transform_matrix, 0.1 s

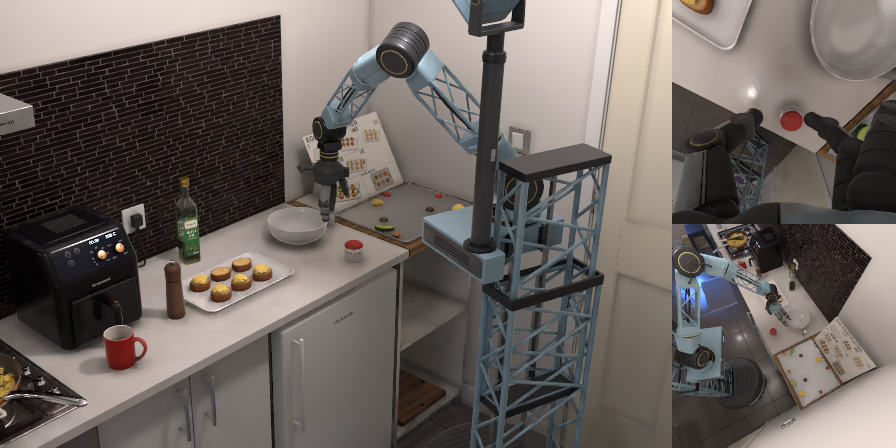R 560 333 182, 1 1 -100, 75 -66 0, 56, tips 0 -41 176, 30 122 159, 0 38 178, -30 124 157. Camera -1778 1578 1354, 80 -43 -42, -48 -88 0
matrix: 0.660 0.751 0.009 0.560 0.751 -0.660 0.006 0.333 0.010 0.003 -1.000 0.182; gripper: 0.056; thumb: 0.000 -0.041 0.176; index: 0.030 0.122 0.159; middle: 0.000 0.038 0.178; ring: -0.030 0.124 0.157

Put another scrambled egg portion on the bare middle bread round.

matrix: 0.724 0.690 0.008 0.599 0.690 -0.724 0.004 0.290 0.009 0.002 -1.000 0.181; gripper: 0.057; thumb: 0.000 -0.042 0.176; index: 0.030 0.125 0.156; ring: -0.030 0.124 0.158
